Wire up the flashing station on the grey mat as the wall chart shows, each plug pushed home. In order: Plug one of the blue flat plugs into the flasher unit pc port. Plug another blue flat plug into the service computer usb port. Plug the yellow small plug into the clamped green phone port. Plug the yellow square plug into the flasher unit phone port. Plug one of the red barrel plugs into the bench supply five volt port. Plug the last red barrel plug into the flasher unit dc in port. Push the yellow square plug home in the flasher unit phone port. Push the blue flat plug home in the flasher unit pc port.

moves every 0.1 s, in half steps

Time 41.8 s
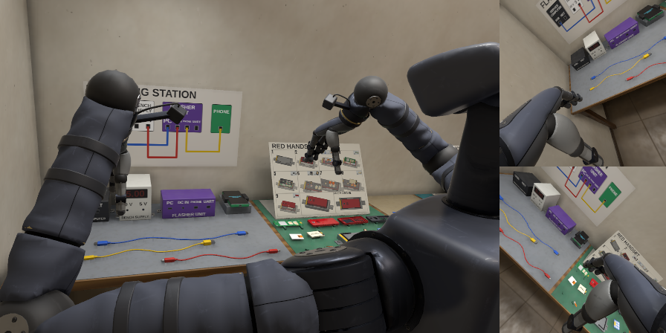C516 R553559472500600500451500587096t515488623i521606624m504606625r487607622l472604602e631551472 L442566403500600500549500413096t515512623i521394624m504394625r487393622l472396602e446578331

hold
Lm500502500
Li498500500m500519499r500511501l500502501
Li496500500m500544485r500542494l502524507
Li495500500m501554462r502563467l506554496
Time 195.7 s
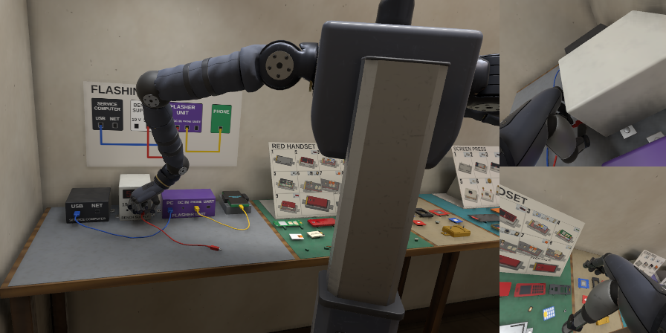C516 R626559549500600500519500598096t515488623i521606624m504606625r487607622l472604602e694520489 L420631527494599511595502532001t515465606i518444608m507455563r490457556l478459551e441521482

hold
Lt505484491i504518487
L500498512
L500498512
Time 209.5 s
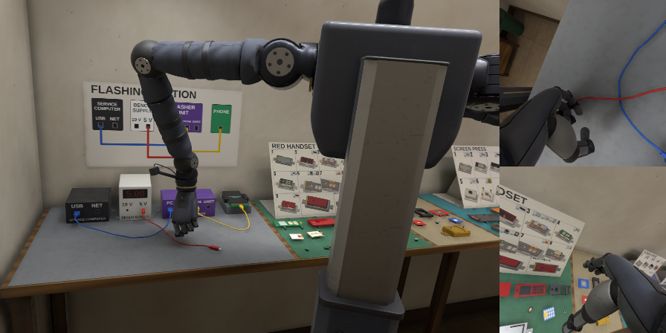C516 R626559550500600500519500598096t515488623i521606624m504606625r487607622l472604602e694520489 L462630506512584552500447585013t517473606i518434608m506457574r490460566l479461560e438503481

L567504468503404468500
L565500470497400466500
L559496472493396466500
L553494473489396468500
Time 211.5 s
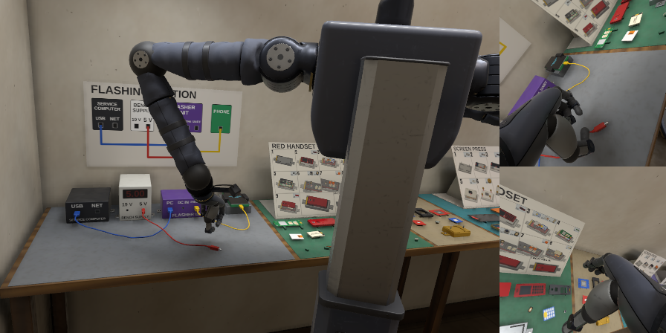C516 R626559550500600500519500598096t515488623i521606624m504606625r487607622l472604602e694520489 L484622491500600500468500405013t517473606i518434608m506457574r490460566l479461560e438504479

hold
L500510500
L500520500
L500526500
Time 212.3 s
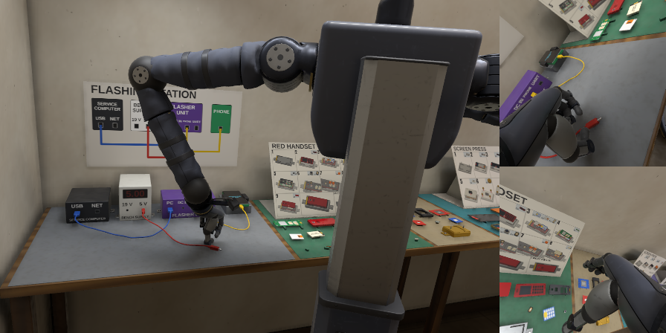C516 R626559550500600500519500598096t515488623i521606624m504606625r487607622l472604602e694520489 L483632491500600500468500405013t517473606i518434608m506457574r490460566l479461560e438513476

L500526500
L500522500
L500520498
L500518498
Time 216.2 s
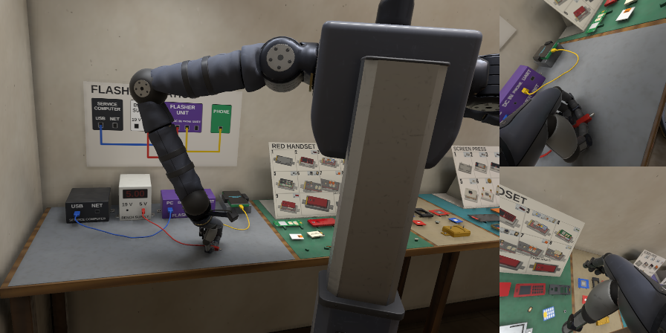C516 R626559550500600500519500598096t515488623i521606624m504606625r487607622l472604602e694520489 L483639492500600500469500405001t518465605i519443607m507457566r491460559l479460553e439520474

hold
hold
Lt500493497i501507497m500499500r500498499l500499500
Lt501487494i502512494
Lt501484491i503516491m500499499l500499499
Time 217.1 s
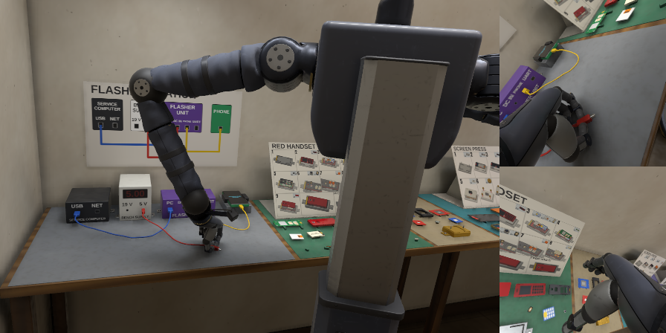C516 R626559550500600500519500598096t515488623i521606624m504606625r487607622l472604602e694520489 L483639491500600500468500405000t518465606i519443608m507455563r490457556l478459551e439520474

L500484500
L500484500
L500486500
L500488500
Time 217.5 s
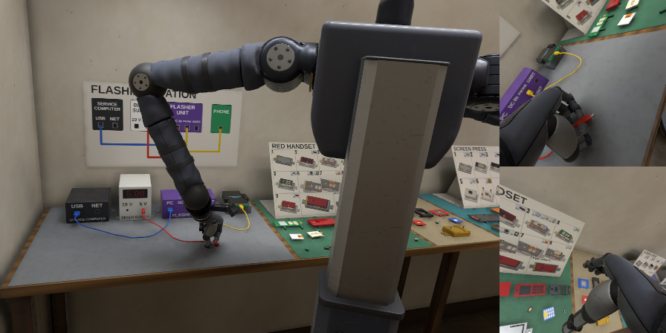C516 R626559550500600500519500598096t515488623i521606624m504606625r487607622l472604602e694520489 L483635491500600500468500405000t518465606i518443608m507456563r490457556l478459551e439517475

L500488502
L500490502
L500494502500498500500
L498496502500494500500
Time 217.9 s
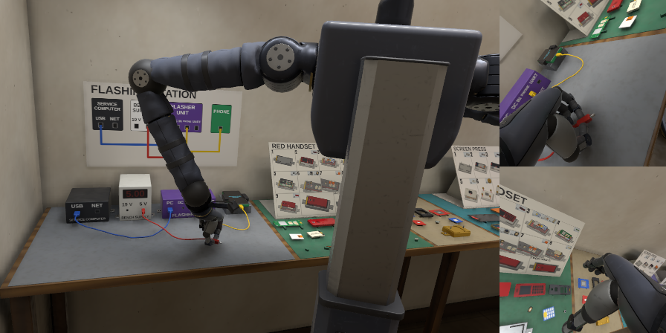C516 R626559550500600500519500598096t515488623i521606624m504606625r487607622l472604602e694520489 L483633492500600500469500405000t518465606i518443608m507456563r490457556l478459551e438515475

L498496502500490500500
L498494504500486500500
L498494506500482500500
L496496506500478500500
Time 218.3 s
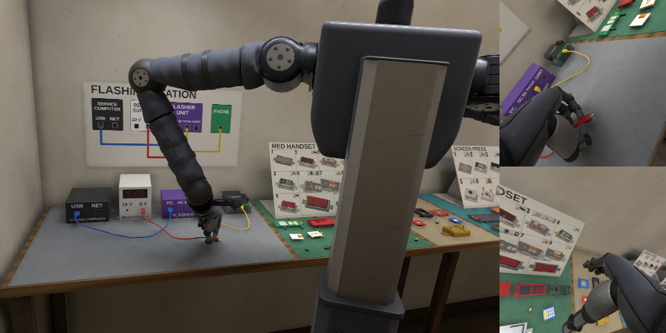C516 R626559550500600500519500598096t515488623i521606624m504606625r487607622l472604602e694520489 L482632493500600500479500402000t518465606i518443608m507456563r490457556l478459551e438514475

L496496506500474500500
L496496508500470502500
L494498510500468502500
L492498512500466500500
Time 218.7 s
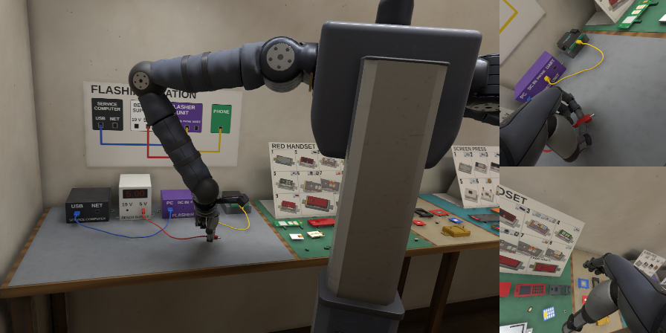C516 R626559550500600500519500598096t515488623i521606624m504606625r487607622l472604602e694520489 L481631494500600500501500400000t518465606i518443608m507456563r490457556l478459551e439516475

L492496512500466500500
L494496512500464500500
L492498512500462500500
L492498510500464502500
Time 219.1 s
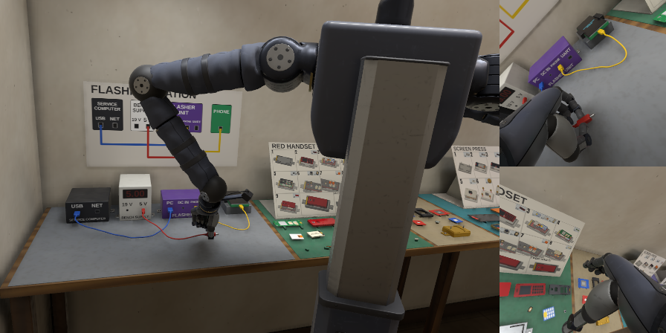C516 R626559550500600500519500598096t515488623i521606624m504606625r487607622l472604602e694520489 L479631497500600500529499404000t518465606i518443608m507456563r490457556l478459551e439518474

L492498510500464502500
L492500512500466500500
L492500510500468500500
L492500512500470500500
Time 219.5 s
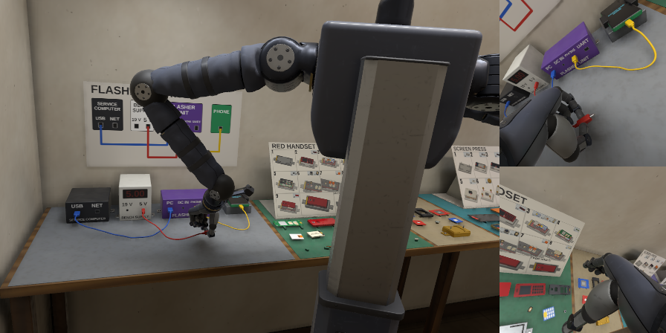C516 R626559550500600500519500598096t515488623i521606624m504606625r487607622l472604602e694520489 L477631499500600500553500415000t518465606i518443608m507456563r490457556l478459551e440521474

L490500510500470500500
L490500510500470502500
L490500510500470502500
L490500510500472500500
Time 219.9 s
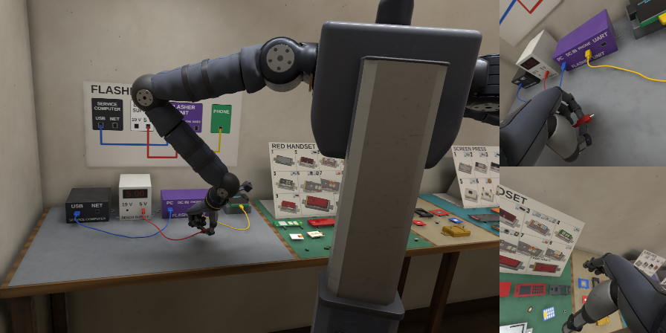C516 R626559550500600500519500598096t515488623i521606624m504606625r487607622l472604602e694520489 L475631501500600500571500430000t518465606i518443608m507456563r490457556l478459551e440524474

L488500510500472500500
L486500510500472500500
L486498512500472500500
L488498512500472502500
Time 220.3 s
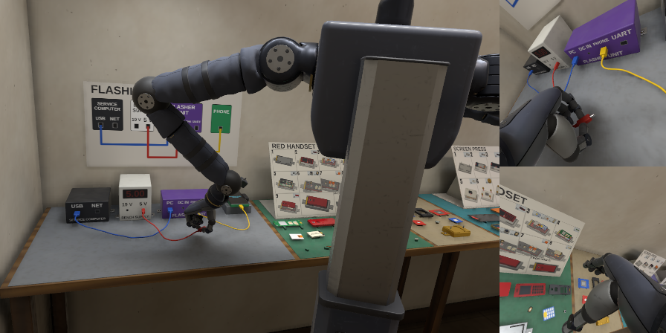C516 R626559550500600500519500598096t515488623i521606624m504606625r487607622l472604602e694520489 L472631503500600500585500447000t518465606i518443608m507456563r490457556l478459551e441525475

L488500512500472502500
L486500512500472500500
L486500512500472500500
L488500512500474500500
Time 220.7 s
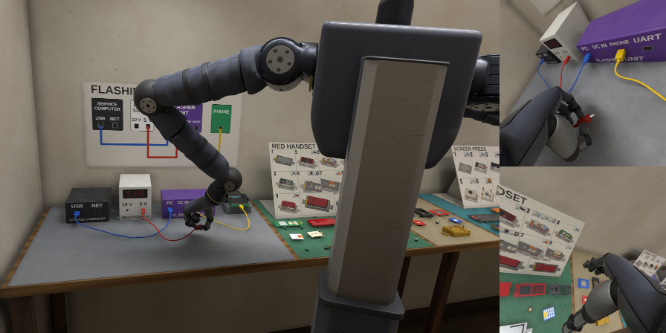C516 R626559550500600500519500598096t515488623i521606624m504606625r487607622l472604602e694520489 L469631506500600500594500466000t518465606i518443608m507456563r490457556l478459551e441527475

L488500512500474500500e502502510
L488500514500476500500
L488498516500476500500
L488498514498476500500
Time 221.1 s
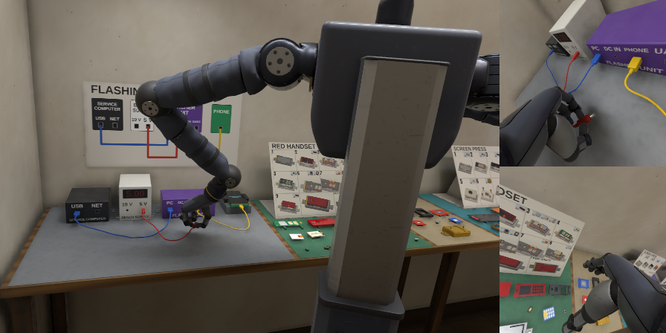C516 R626559550500600500519500598096t515488623i521606624m504606625r487607622l472604602e694520489 L466631509500600500599500485000t518465606i518443608m507456563r490457556l478459551e442528477

L486500514500476500500
L486500514500478500500
L490500516500480500500
L490500516500480502500
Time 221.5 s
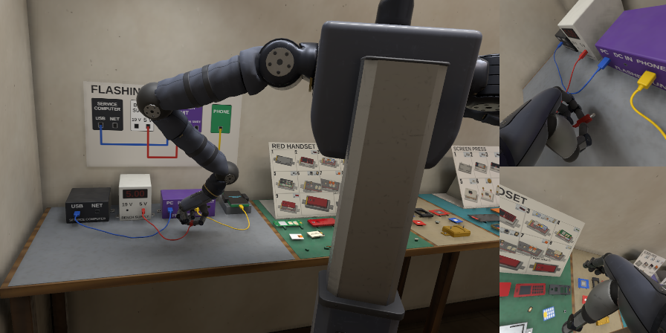C516 R626559550500600500519500598096t515488623i521606624m504606625r487607622l472604602e694520489 L463631512500600500600500502000t518465606i518443608m507456563r490457556l478459551e443529478

L488500514500480500500
L488500514500480500500
L490500514500482500500
L492500514500484500500i504517488m500499500
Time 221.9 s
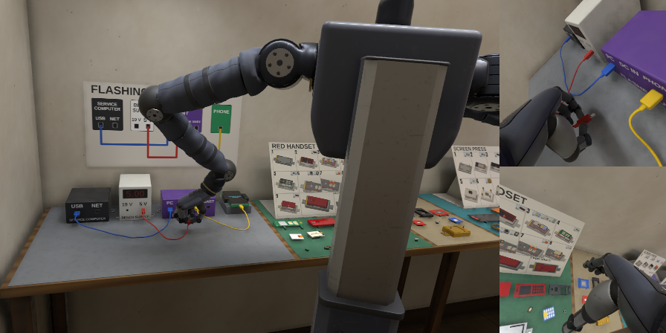C516 R626559550500600500519500598096t515488623i521606624m504606625r487607622l472604602e694520489 L461631515500600500598500517000t518465606i518443608m507456563r490457556l478459551e443530479

L490498512500484500500
L490498512500486500500
L492500510500488500500
L496500506
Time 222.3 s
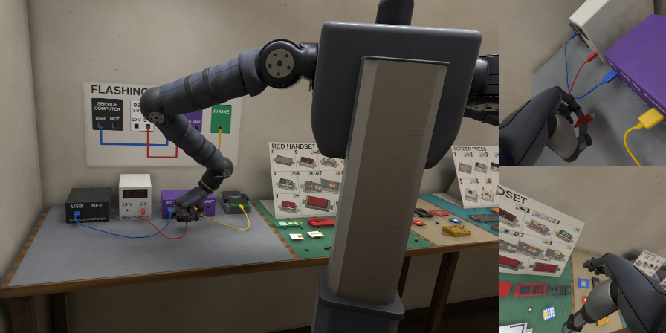C516 R626559550500600500519500598096t515488623i521606624m504606625r487607622l472604602e694520489 L459631517500600500596500527001t518465606i518443608m507455563r490457556l478459551e444531479

L500500502500498500500
hold
hold
hold
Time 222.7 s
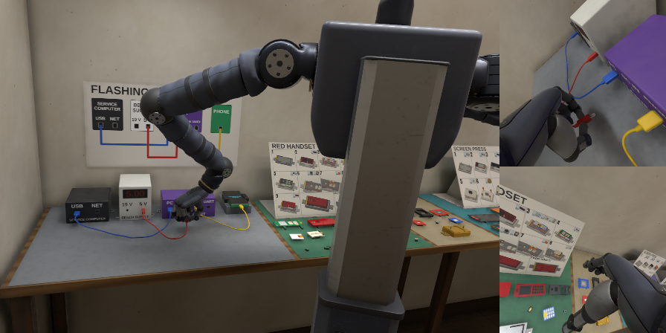C516 R626559550500600500519500598096t515488623i521606624m504606625r487607622l472604602e694520489 L459631518500600500596500529001t518465606i518443608m507455563r490457556l478459551e444532479

L498500508
L496500516
L493498522
L491498526502498502500
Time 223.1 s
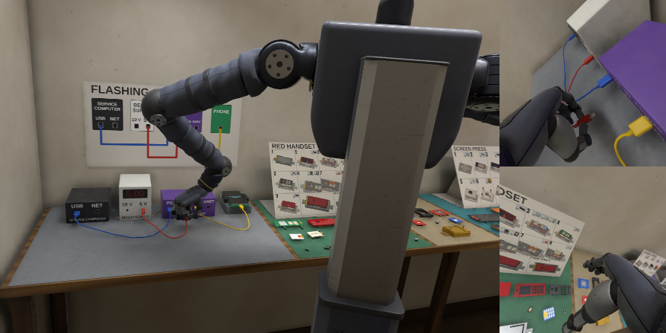C516 R626559550500600500519500598096t515488623i521606624m504606625r487607622l472604602e694520489 L457631522500600500596500529001t518465606i518443608m507455563r490457556l478459551e445532480

L491498528
L491500528502500500500
L491500530502500500500
L493500530
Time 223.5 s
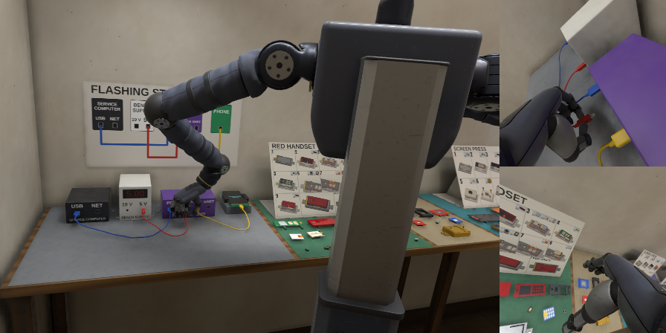C516 R626559550500600500519500598096t515488623i521606624m504606625r487607622l472604602e694520489 L455631528499600501596500530001t518465606i518443608m507455563r490457556l478459551e446535482

L491500528502500500500
L491498528
L493498524502500502500
L495498518
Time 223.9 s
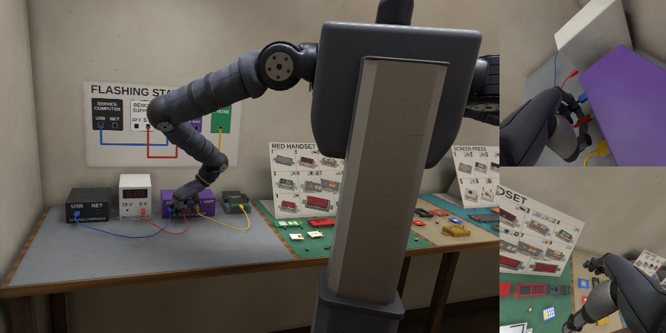C516 R626559550500600500519500598096t515488623i521606624m504606625r487607622l472604602e694520489 L454630534499600502596501530001t518465606i518443608m507455563r490457556l478459551e447536483

L498500510
hold
hold
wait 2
L502498500
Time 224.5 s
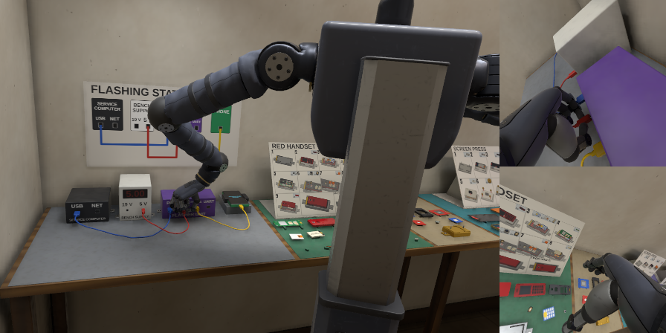C516 R626559550500600500519500598096t515488623i521606624m504606625r487607622l472604602e694520489 L454630535499600502596501530001t518465606i518443608m507455563r490457556l478459551e448537484

L502498502
L500500504
L500500504
L500500504
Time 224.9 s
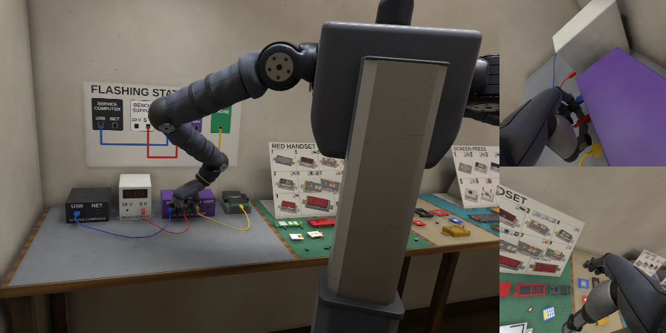C516 R626559550500600500519500598096t515488623i521606624m504606625r487607622l472604602e694520489 L454630535498600502596501530001t518465606i518443608m507455563r490457556l478459551e448537484

L500500504
L500500504
L498500504
L498498506
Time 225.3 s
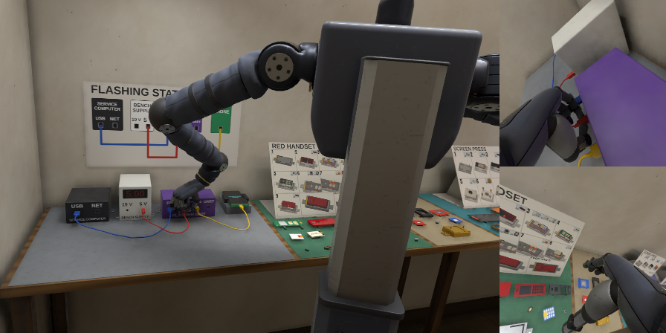C516 R626559550500600500519500598096t515488623i521606624m504606625r487607622l472604602e694520489 L453631536499600502596501530001t517465606i518443608m507455563r490457556l478459551e448538484

L500498506
L500500500
hold
hold
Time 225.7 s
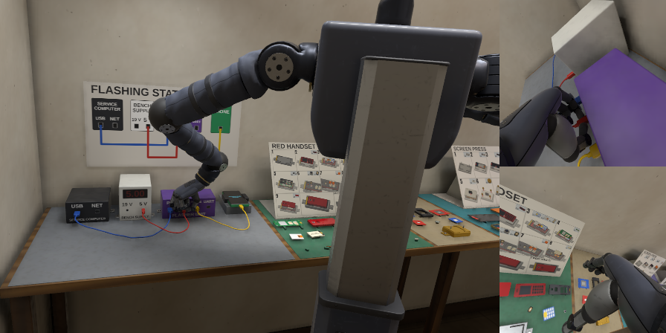C516 R626559550500600500519500598096t515488623i521606624m504606625r487607622l472604602e694520489 L453631536499600502596501530001t517465606i518443608m507455563r490457556l478459551e448538484

hold
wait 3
L500498504
L498498506
L498500510
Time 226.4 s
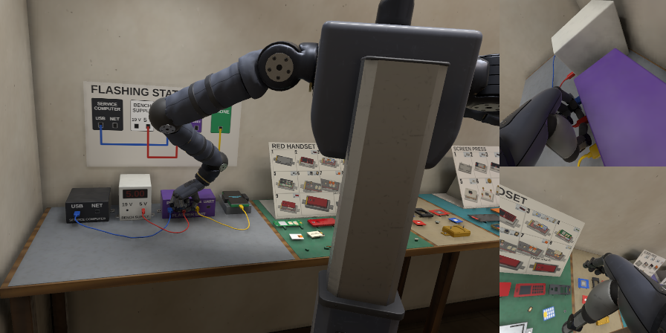C516 R626559549500600500519500598096t515488623i521606624m504606625r487607622l472604602e694520489 L453631536499600502595501530001t517465606i518443608m507455563r490457556l478459551e448538484

L498500510
hold
L498498508
L498498510
hold
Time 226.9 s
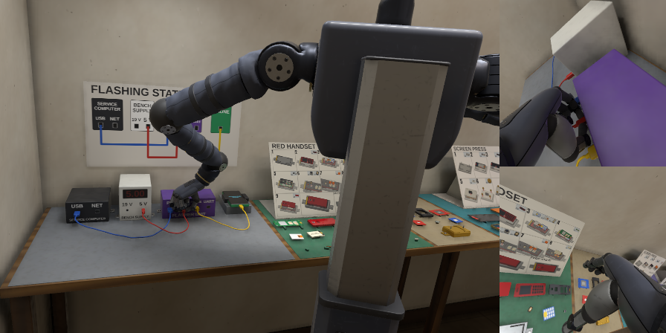C516 R626559549500600500519500598096t515488623i521606624m504606625r487607622l472604602e694520489 L453631537499600502595501530001t516465606i518443608m507455563r490457556l478459551e449538485

hold
L498498508
L498498510
hold
hold
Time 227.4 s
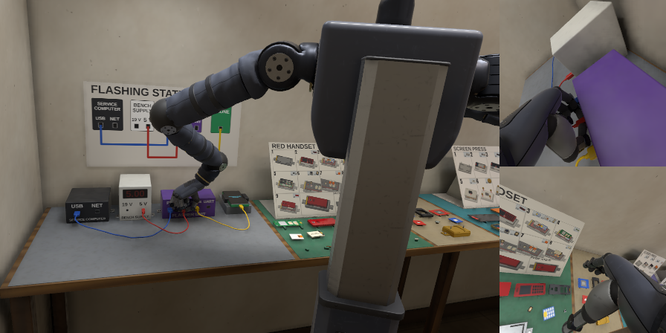C516 R626559549500600500519500598096t515488623i521606624m504606625r487607622l472604602e694520489 L453631537498600502595501530001t516464606i518443608m507455563r490457556l478459551e449539485

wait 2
L500498512
hold
L500496512
hold
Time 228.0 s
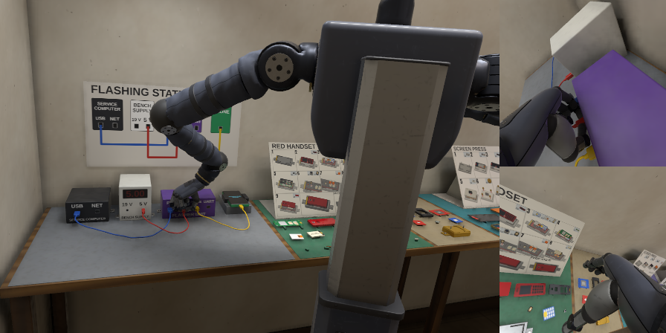C516 R626559549500600500519500598096t515488623i521606624m504606625r487607622l472604602e694520489 L453631537498600502595501530001t515464606i518443608m507455563r490457556l478459551e449539485

L500498512t505484491
L500498512
hold
hold
hold
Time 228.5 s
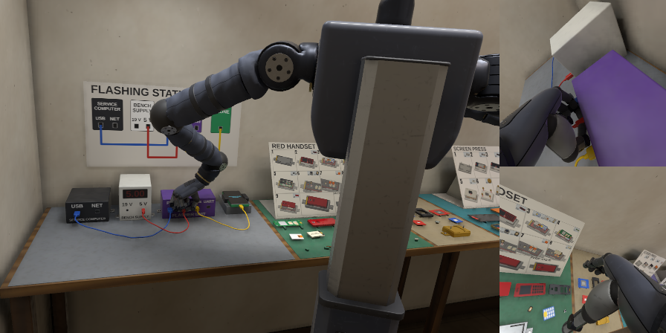C516 R626559549500600500519500598096t515488623i521606624m504606625r487607622l472604602e694520489 L453631537498600502595501530001t515464606i518443608m507455563r490457556l478459551e449539485

L500500504
L502498506
L502498504
L502498500
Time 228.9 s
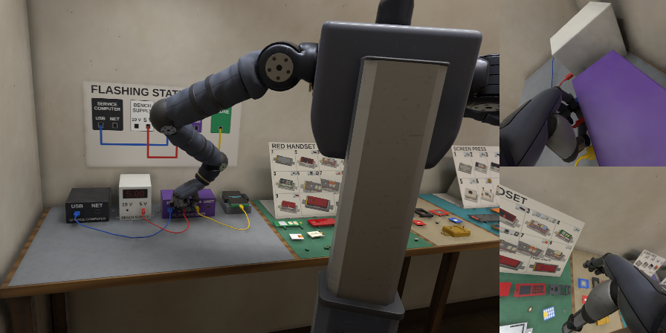C516 R626559550500600500519500598096t515488623i521606624m504606625r487607622l472604602e694520489 L453631537498600502595501530001t516464606i518443608m507455563r490457556l478459551e449538485

L502498500
hold
hold
Lt503491496i502509494
Lt500499500i500501500
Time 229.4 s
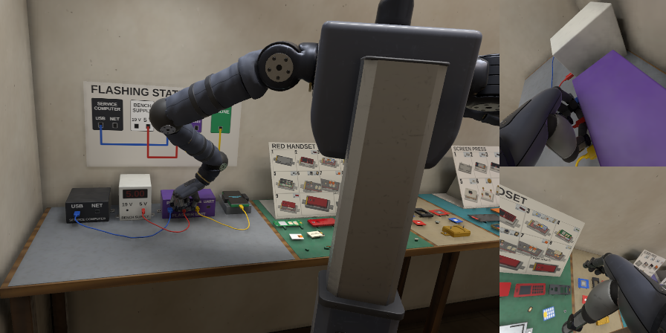C516 R626559550500600500519500598096t515488623i521606624m504606625r487607622l472604602e694520489 L453630537499600503596501530001t516465607i519443608m507455563r490457556l478459551e449538485

Lt500502500i500499500
Lt500504501i500497500
Lt500505500i499496499
Lt500506502
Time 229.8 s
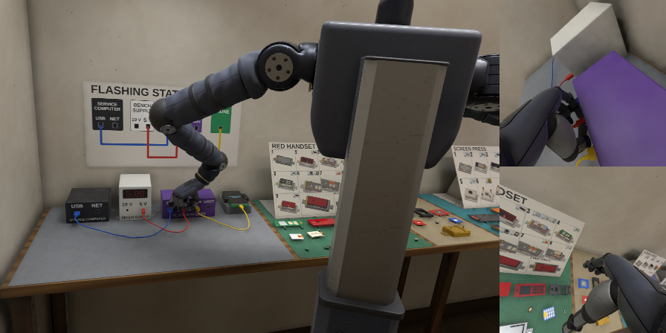C516 R626559550500600500519500598096t515488623i521606624m504606625r487607622l472604602e694520489 L453630537499600503596501530003t516466606i518440607m507455563r490457556l478459551e449538485

Lt500506501i499496500
L504500500
Lt501507500i499496501
Li499496502
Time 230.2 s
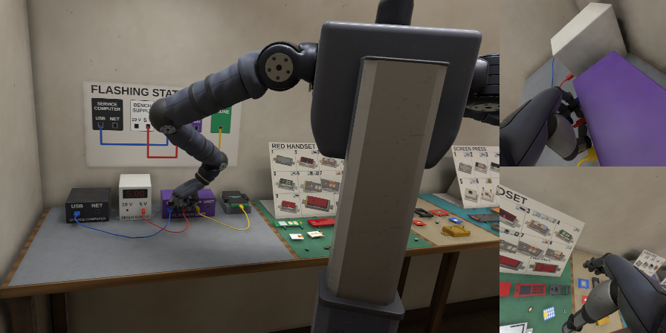C516 R626559550500600500519500598096t515488623i521606624m504606625r487607622l472604602e694520489 L453630537498600502596501530005t516467605i518439607m507455563r490457556l478459551e449538485

L504500498t501508502
L506500492t501509502i499496502
L508502486500500498500
L513502482t499509502i499496501
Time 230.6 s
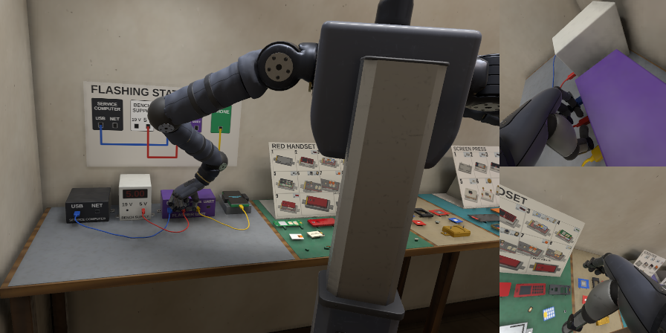C516 R626559550500600500519500598096t515488623i521606624m504606625r487607622l472604602e694520489 L453630535499600503596500530009t517470605i518437608m507455563r490457556l478459551e448537484

L513502480
L509500482502500500500t499504501i500499500
L504500488t500496499i500501499m500501503r500502502l500500501
L500500494t501493498i500502499m500502507r500503504l501503503
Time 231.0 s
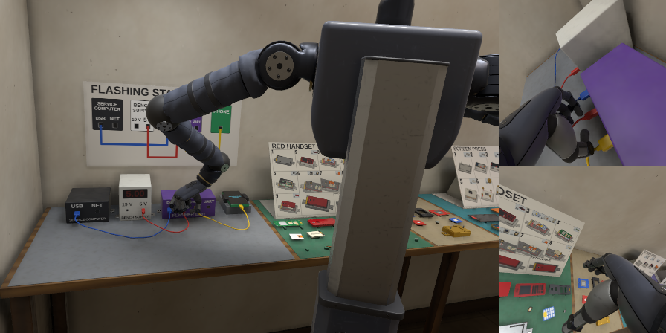C516 R626559550500600500519500598096t515488623i521606624m504606625r487607622l472604602e694520489 L455630533499600504596500529013t516474606i517435608m507455565r490458557l478459552e447536483

Lm500502508r500503504l501502505
Li500501500m500500506r500501506l501501503
Lm500500504l500500502
L498500500t501498501i501505500m500500503r500500505l500500504
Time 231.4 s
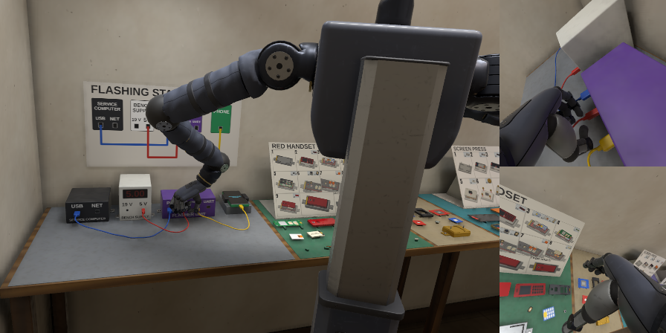C516 R626559550500600500519500598096t515488623i521606624m504606625r487607622l472604602e694520489 L455630532499600504596500529007t517469605i518437608m507457573r490460564l478461556e447536482

L496500500t501497501
L494500498t500497501i500505500
Lt500497501i500505500
L500500500i501505500
